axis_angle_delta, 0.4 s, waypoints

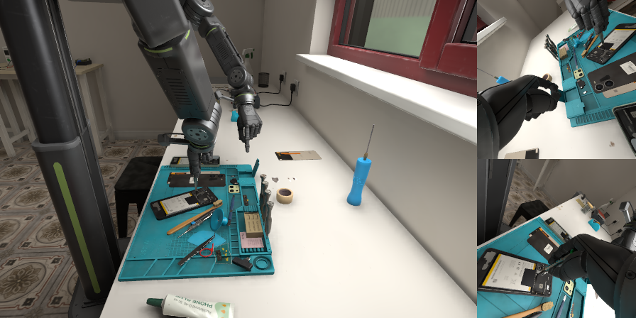R 248 -262 837, -4 2 -100, 10 99 2, 1, tips 11 33 104, 20 47 106, 5 45 105, -8 34 52, -18 34 47. L 421 -119 842, -6 0 -100, -13 99 1, 0, tips 28 -65 79, 24 -89 104, 5 -33 54, -8 -32 49, -18 -31 46. Base. Camera 189 -866 1180, 24 86 -45, 96 -26 2

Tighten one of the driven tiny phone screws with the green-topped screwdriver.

right position: 0.0 0.0 0.8; rotation: 0.11 0.14 0.98 0.5; gripper: 0.0; thumb: 0.1 0.4 -0.1; index: -0.1 -0.3 -0.1; middle: 0.0 0.0 0.0; ring: 0.0 0.0 0.0; little: 0.0 0.0 0.0
left position: 0.0 0.0 0.0; rotation: -0.96 0.26 -0.05 0.1; thumb: 0.0 0.0 0.0; index: 0.0 -0.3 -0.2; middle: 0.0 0.0 0.0; ring: 0.0 0.0 0.0; little: 0.0 0.0 0.0
base: 0.0 0.0 0.0
